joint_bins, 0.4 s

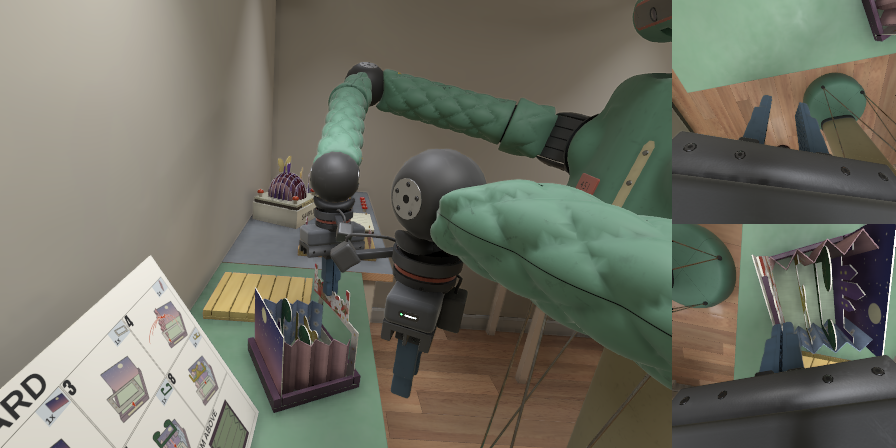R joints 103 25 -111 112 -83 66 -30, 653 46 167, -4 8 -100, 92 40 0, 1. L joints 77 70 -77 131 -93 94 -146, 577 334 224, 0 0 -100, -43 -90 0, 30. Torso joints 713. Camera 694 681 519, -6 -94 -33, -100 3 8

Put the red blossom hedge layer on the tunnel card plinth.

125 126 126 127 124 125 129 1 128 128 128 128 128 128 128 70 129
